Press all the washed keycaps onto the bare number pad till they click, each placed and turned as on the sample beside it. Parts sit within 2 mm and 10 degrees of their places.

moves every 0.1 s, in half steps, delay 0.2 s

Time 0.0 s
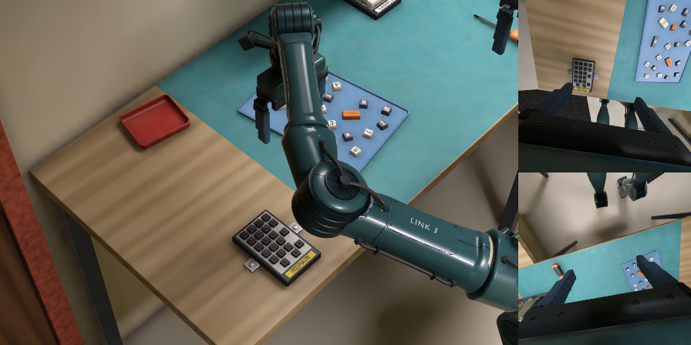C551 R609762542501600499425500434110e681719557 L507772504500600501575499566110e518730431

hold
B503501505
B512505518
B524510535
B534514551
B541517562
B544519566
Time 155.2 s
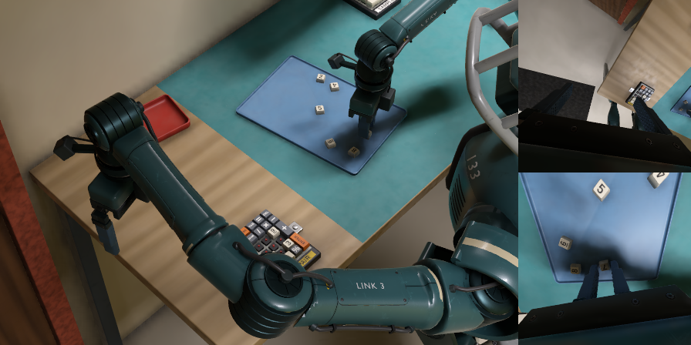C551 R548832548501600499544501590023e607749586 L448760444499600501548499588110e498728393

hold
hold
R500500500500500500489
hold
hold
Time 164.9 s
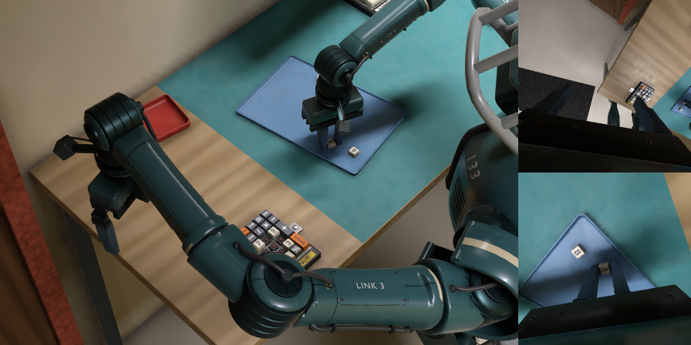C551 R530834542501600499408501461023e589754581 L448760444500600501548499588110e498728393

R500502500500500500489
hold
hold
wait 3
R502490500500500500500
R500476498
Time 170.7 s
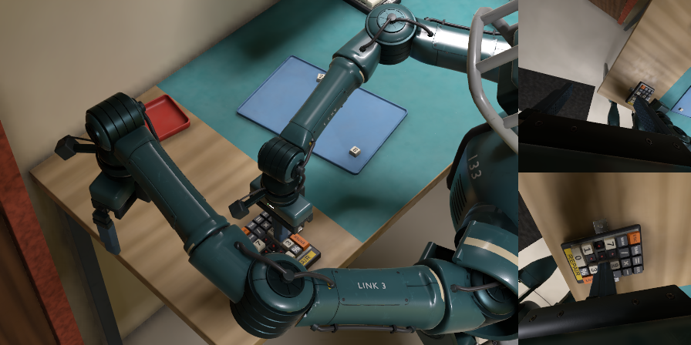C551 R504827481501600500430501571000e550754537 L449760444499600501548499588110e498728393

R510474537500490500500
R515480554500486500500e524476548
R521484572500482500500
R527486586500478500500
R530488598500474500500
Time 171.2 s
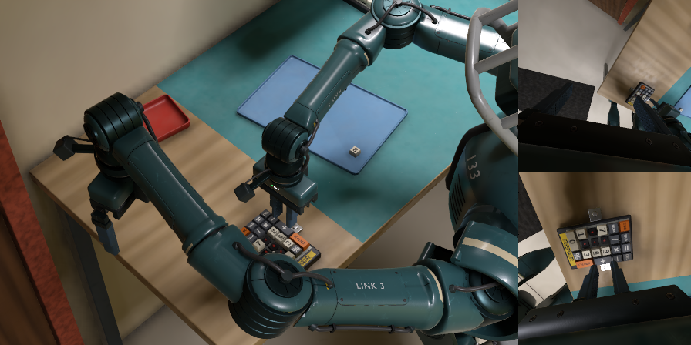C551 R506821489501600500424501565023e553749545 L448760444500600501548499588110e498728393

R532492607500472500500
R535496614502470500500
R536498620502468498500
R537500624500466498500
R538504627500466500500
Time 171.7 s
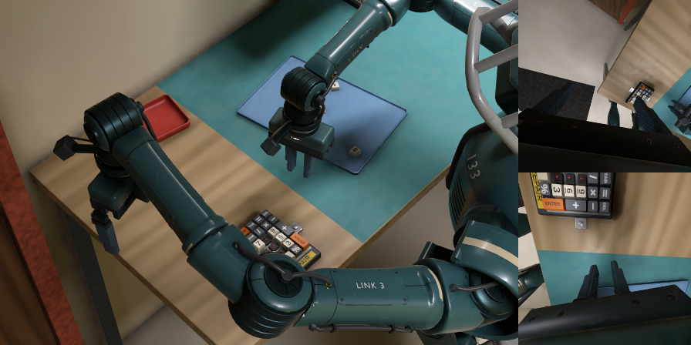C551 R514818516500600500411500545023e568747565 L448760444500600501548499588110e498728393

R541508625500466500500e581500550
R539508621500466498500e577504541
R536508616500468498500e571510534
R533514611500470498500e562510526
R531516603502474500500
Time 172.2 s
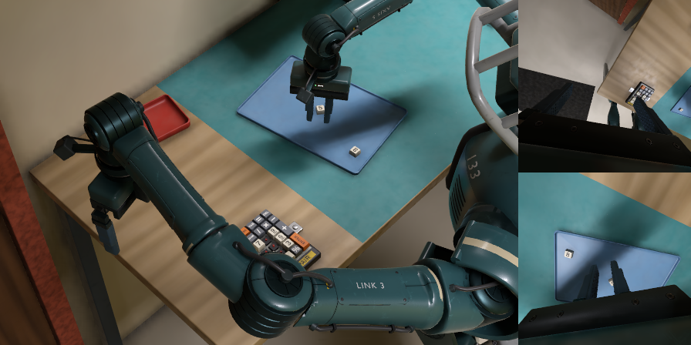C551 R525820552500600499401501512023e594749583 L448760444500600501548499588110e498728393

R528516590502476500500
R525520575500478500500
R519522563500482500500
R513524544500488500500
R508524528502494498500
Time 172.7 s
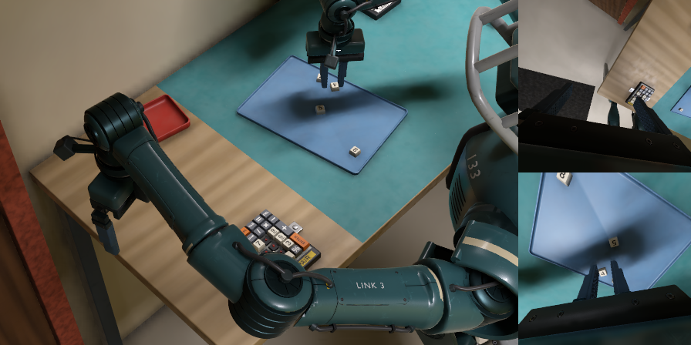C551 R532824575500600499400500491023e604752586 L448760444500600501548499588110e498728393

R503516513
R499506504500498500500
R500500500
hold
hold
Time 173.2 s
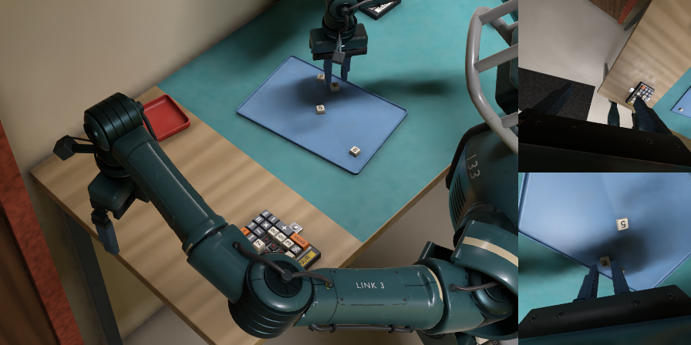C551 R534828582501600499401501484023e606754587 L448760444500600501548499588110e498728393

hold
R498504498
R498508498500498500500
R500518500
R500526500
R500526500
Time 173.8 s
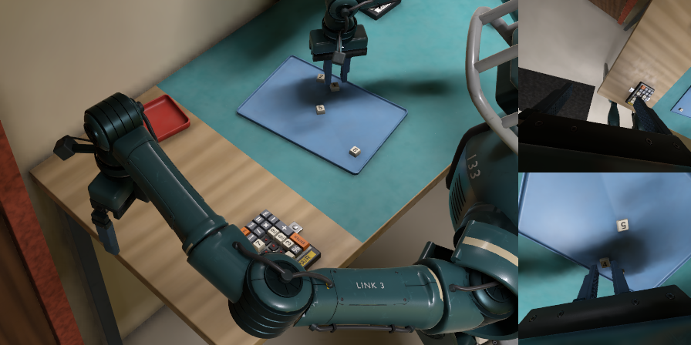C551 R534829582501600499401500484023e606754587 L448760444500600501548499588110e498728393

R500520500
R500512500
hold
hold
R500500500500500500489
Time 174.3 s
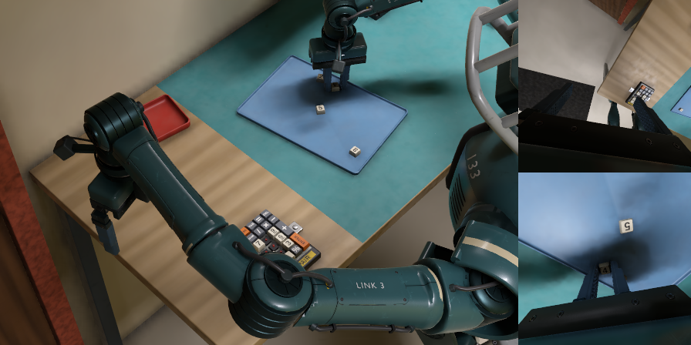C551 R534835582501600499401501483023e605756586 L448760444500600501548499588110e498728393

hold
hold
hold
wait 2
R500488500
R500478500
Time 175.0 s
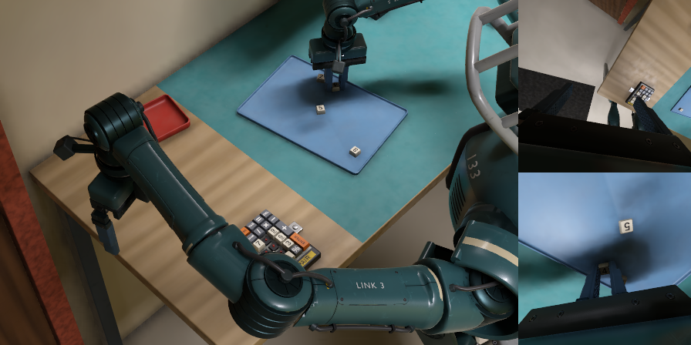C551 R534835582501600499401501483017e605756586 L448760444500600501548499588110e498728393

R497472493500506500500
R494474482500512500500
R487476465500522500500
R482478449500532500500e481480494
R475478435500544500500e471484492
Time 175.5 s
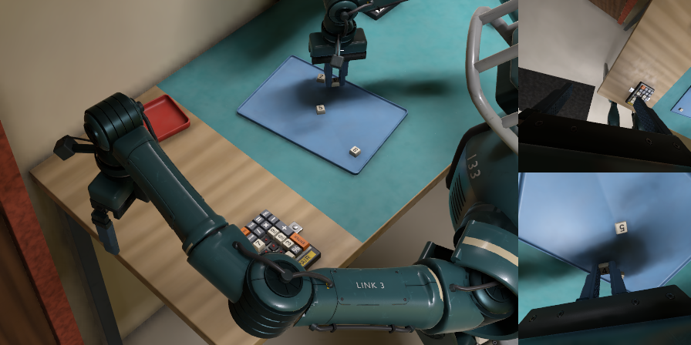C551 R533829579500600499401500490017e604754586 L448760444500600501548499588110e498728393

R472480422500552500500e460486487
R468482409500560500500
R466484401498566500500
R460484391498572502500
R459486387500578502500
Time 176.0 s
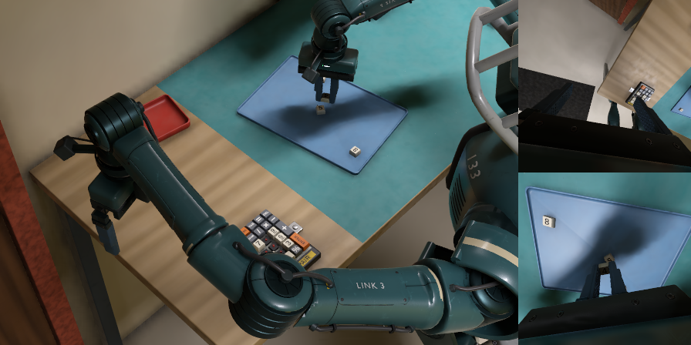C551 R526823559501600500407501536017e593750582 L448760444500600501548499588110e498728393

R458488381500582500500
R457490378498582500500e418486444
R457492378498584500500
R457494378500584502500
R459498379500582502500
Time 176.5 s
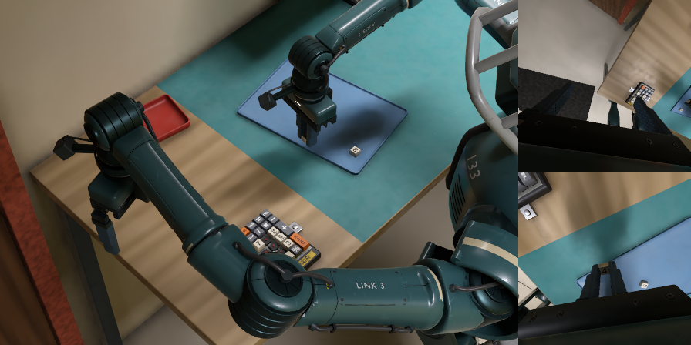C551 R516820531501600499448501585017e576748572 L448760444499600501548499588110e498728393

R460500383500580500500
R462500390500576500500
R465504396500572500500
R467508407498564502500
R471510418500556502500
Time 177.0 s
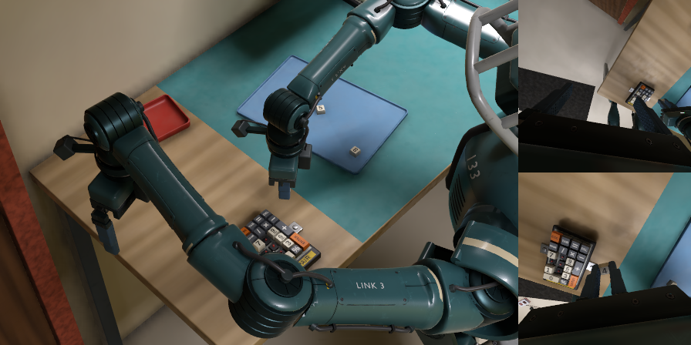C551 R505820499501600500520500598017e557747550 L448760444499600501548499588110e498728393

R476512429500548500500
R482516443500540500500
R486518460500528500500
R491520476500516500500
hold
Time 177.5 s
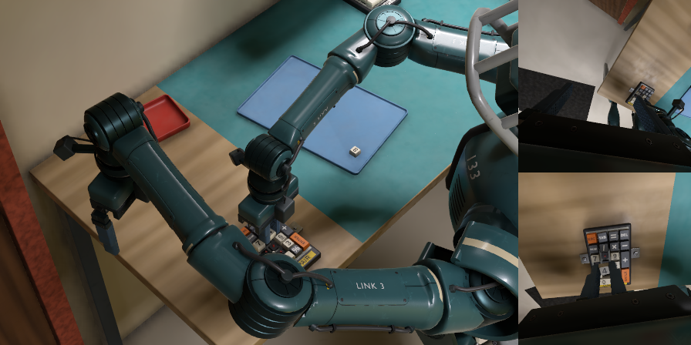C551 R498823478501600500565499576017e548750530 L448760444499600501548499588110e498728393

R498504498500502502500
hold
hold
R500504500
R500510500
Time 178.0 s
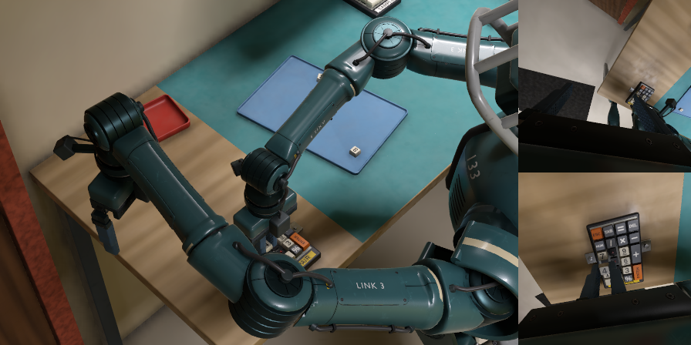C551 R497825475500600500571500571017e547752527 L448760444499600501548499588110e498728393

hold
R502504500
R502502500
R500502502
hold
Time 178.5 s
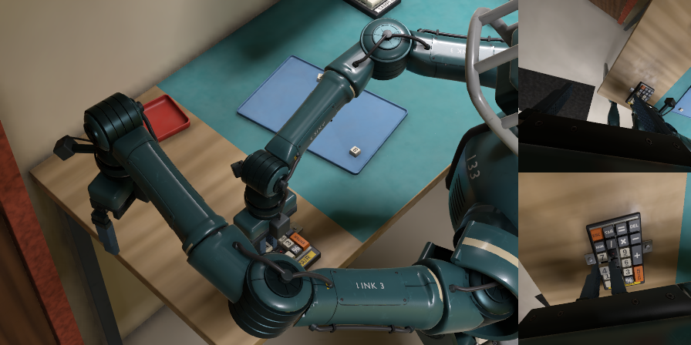C551 R497827474500600500570500571017e547753527 L448760444500600501548499588110e498728393

hold
R500500500500500500510
R500500500500500500503
hold
hold
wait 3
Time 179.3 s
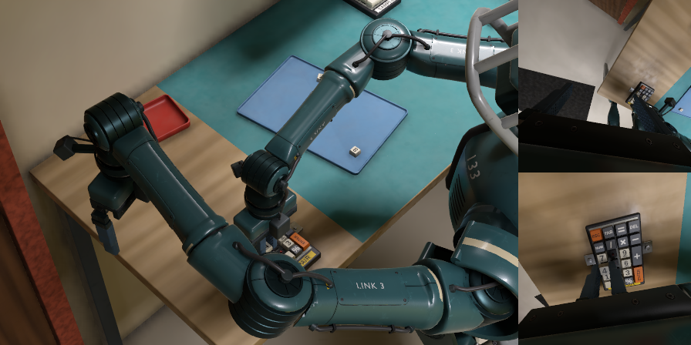C551 R497827475500600500571500571017e547753527 L448760444500600501548499588110e498728393

hold
R500494498
R502488498500500500480
hold
R500496502
hold
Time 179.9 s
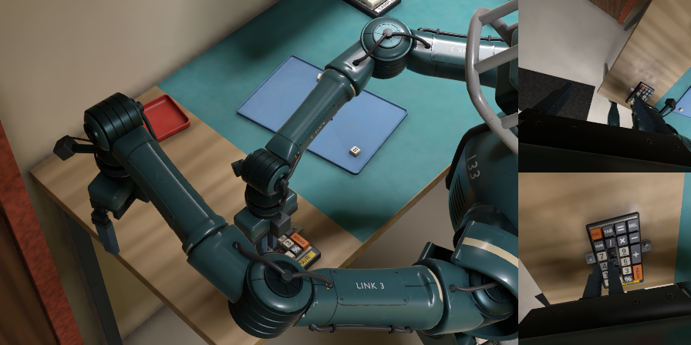C551 R497825475500600500570500571007e547752527 L448760444500600501548499588110e498728393

R498500500
R500510498
R500518498
R500522500
R500524502
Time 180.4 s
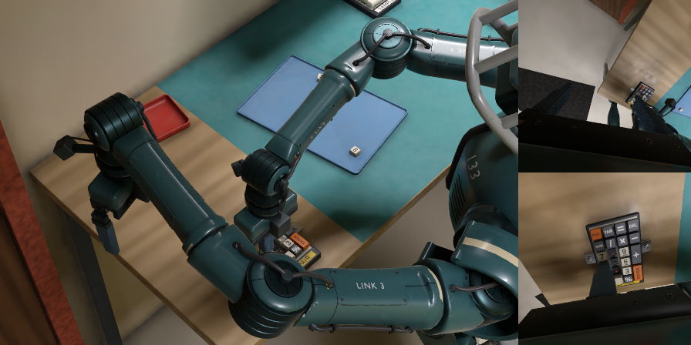C551 R497827474500600500571500571000e547753527 L448760444500600501548499588110e498728393

R500526502
R500524502500500498500
hold
hold
R500506502
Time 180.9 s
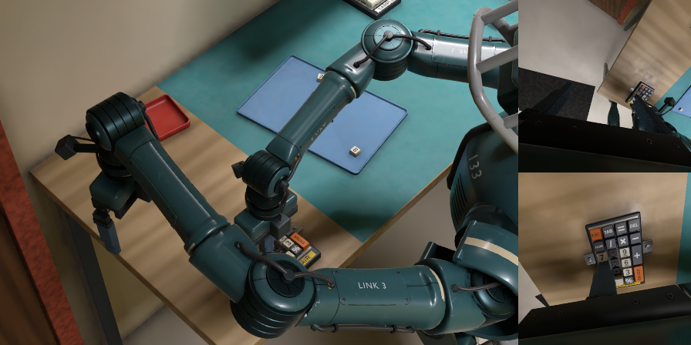C551 R497827474500600500571500571000e547753527 L449760444499600501548499588110e498728393

R500490502500500500523
R504478511500498500500
R508470522500494500500
R512472539500488500500
R518478557500482500500
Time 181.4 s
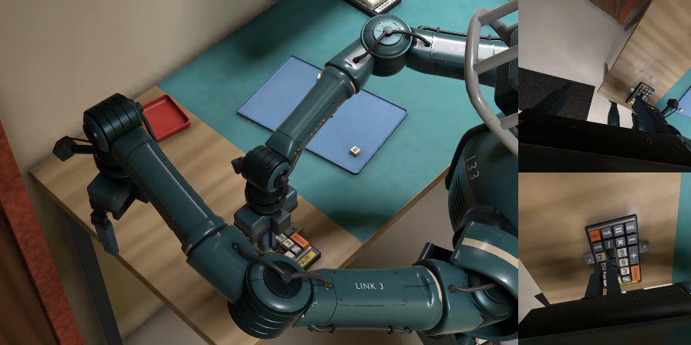C551 R498823477500600500569500572016e548751530 L448760444499600501548499588110e498728393

R524484577500478500500
R528486590500474500500e536480579
R531492603500470500500e544484583
R535494612500468498500e553486585
R538498619500466498500
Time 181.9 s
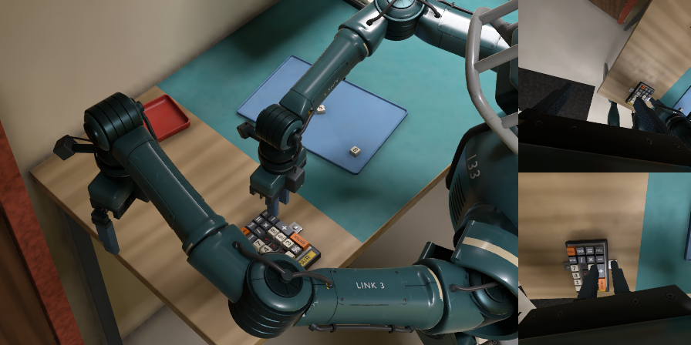C551 R504819498500600500552500586023e556746549 L448760444499600501548499588110e498728393

R539500623500466500500
R539504623500466500500
R539508623502464498500
R539512621502464498500
R539514615500466498500
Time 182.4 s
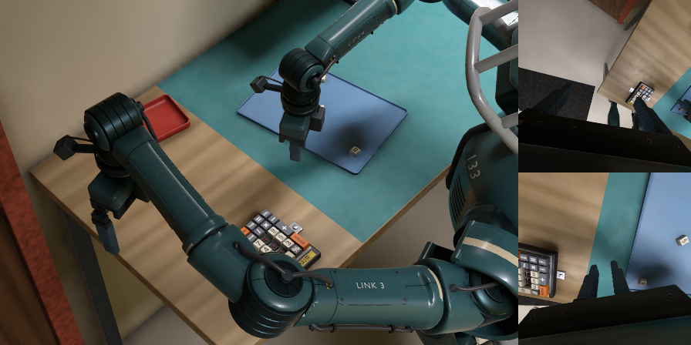C551 R514819528500600499525501597023e571745568 L448760444500600501548499588110e498728393

R535516606500470500500
R530518597500472500500
R526522581500476498500
R523524566500480498500e534508515
R516526548500486500500e519504508
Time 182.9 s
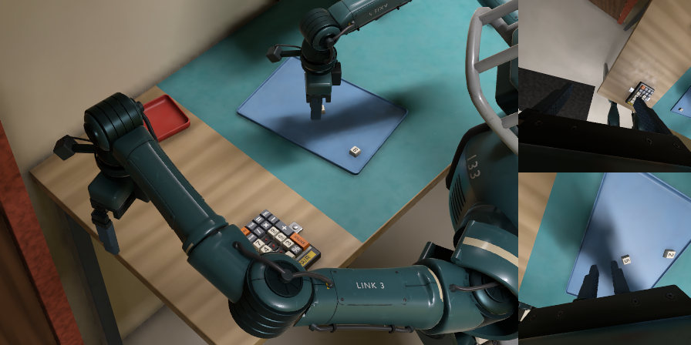C551 R523823556500600499496501600023e590749581 L448760444500600501548499588110e498728393

R510526531502492500500e509506504
R503516513e505510503
Re500502500
R500500500500500500500
hold
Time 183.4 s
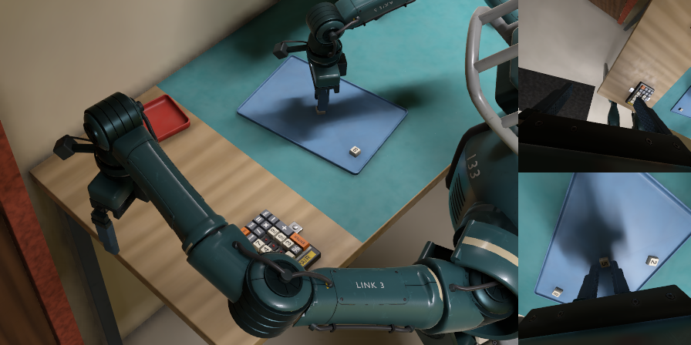C551 R526829565501600500487500599023e595751583 L448760444499600501548499588110e498728393

hold
R500516500500498500500
R500530500
R500530500
R498518500
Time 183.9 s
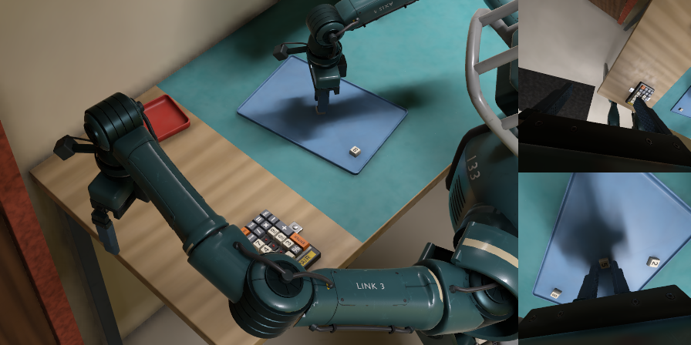C551 R526831565501600500486501599023e595752583 L448760444499600501548499588110e498728393

R500510500
R500506500
hold
hold
R500500500500500500489
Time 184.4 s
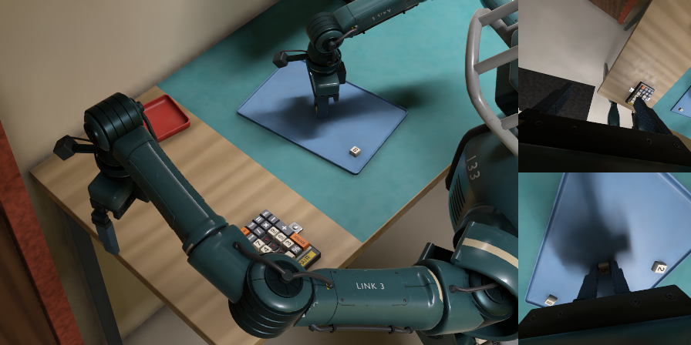C551 R526835565501600500486500599023e594754583 L448760444499600501548499588110e498728393

hold
hold
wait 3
R500488500
R500478498
R496472489500498500500
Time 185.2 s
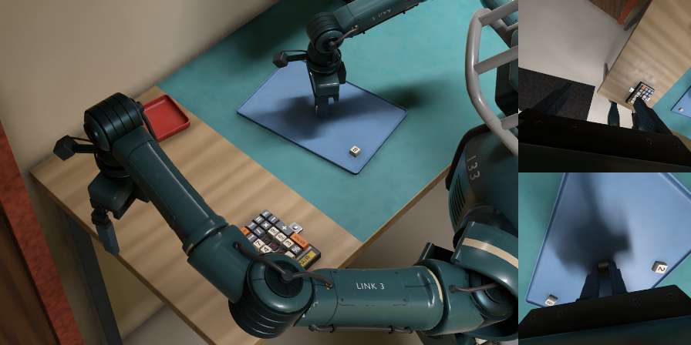C551 R526835565501600500486500599018e594754583 L448760444500600501548499588110e498728393

R494472478500494500500
R488470463500490500500
R483472445500488500500
R479476426500486500500
R474478413500482500500
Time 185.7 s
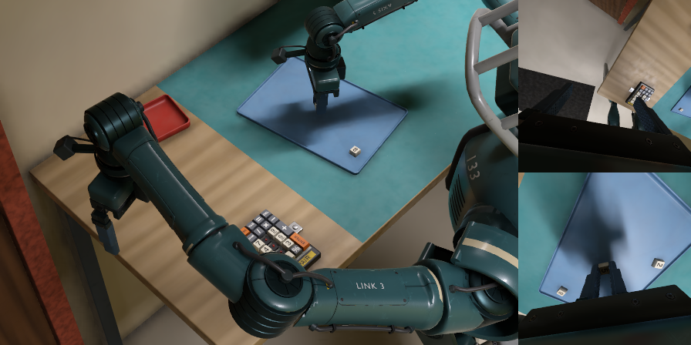C551 R524828561500600500482500598018e593751582 L448760444500600501548499588110e498728393

R470480402500480500500
R468482393498478500500
R466486384498476500500e431486450
R464488382500476500500
R464490380500476500500
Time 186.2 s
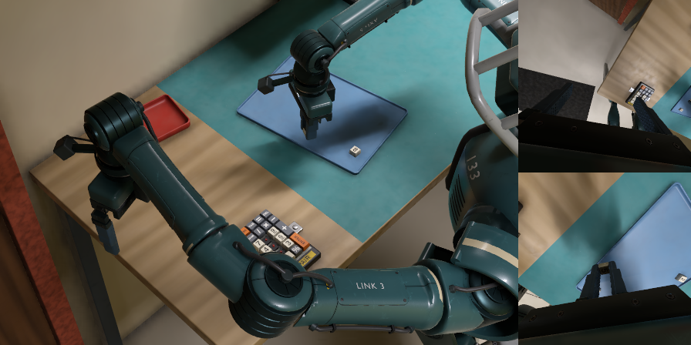C551 R517821534501600500463501593018e575748571 L448760444499600501548499588110e498728393

R466496380500474500500
R467498387500476502500
R467500389498478502500
R471504398498478500500
R473508408500480500500
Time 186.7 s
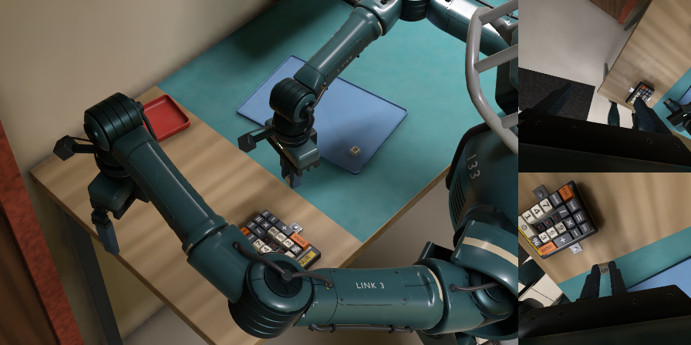C551 R507820502501600500443500582018e557748551 L448760444500600501548499588110e498728393

R478512424500484502500
R483518437500488502500
R487522456500490502500
R490524471
R495516487500498500500
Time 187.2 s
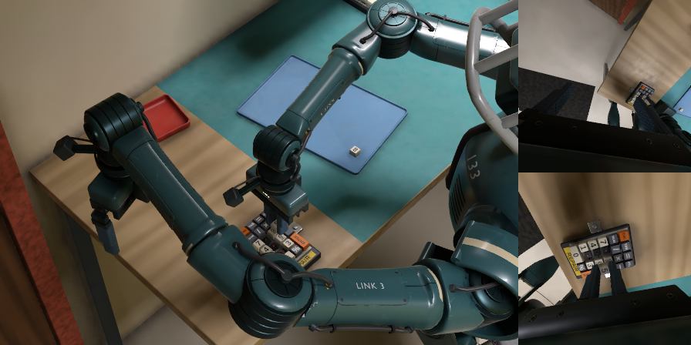C551 R501823480501600500431500572018e549752534 L448760444499600501548499588110e498728393

hold
hold
hold
hold
R500504500
R500508500
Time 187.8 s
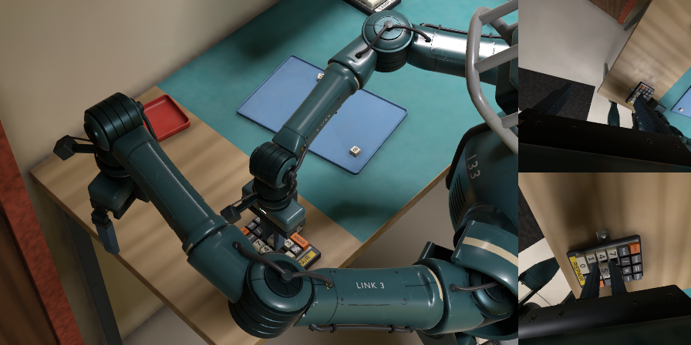C551 R500826478501600500429500571018e548754533 L448760444500600501548499588110e498728393

hold
R500504500
hold
hold
hold
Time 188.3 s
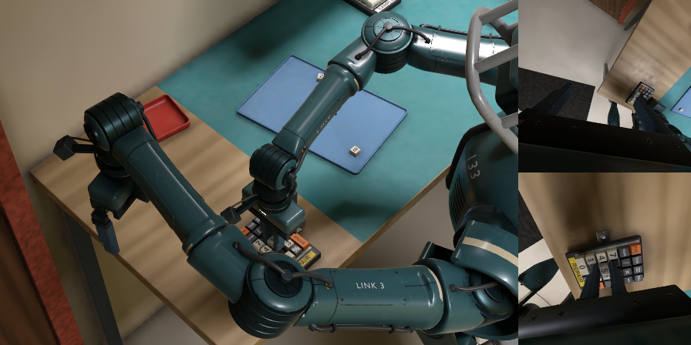C551 R500827478501600500430500571018e548754532 L448760444500600501548499588110e498728393

R500500500500500500510
R500500500500500500503
hold
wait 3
R500494500
R500488500500500500479
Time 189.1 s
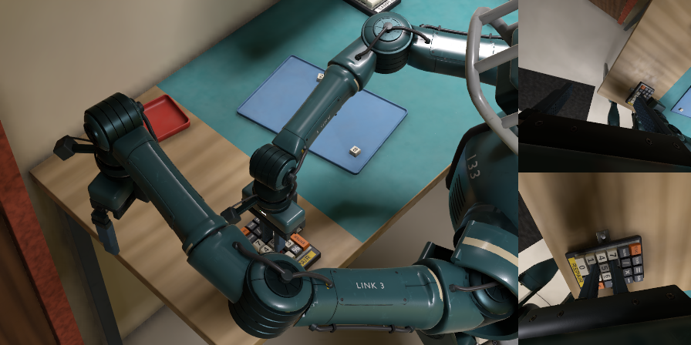C551 R500827478501600500430500571021e548755532 L448760444500600501548499588110e498728393

R500490500
hold
hold
hold
R500510500
